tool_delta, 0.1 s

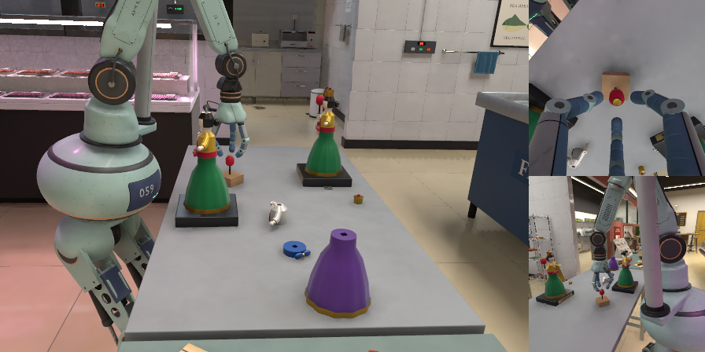R -90 375 1270, 0 100 1, 90 0 43, 45, tips 0 -31 146, 27 16 146, -26 15 146. Base. Camera 476, 1 33 94, 100 -3 0

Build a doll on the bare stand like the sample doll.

R499499522500500500492t500503499i496497499m505497499 B500500500
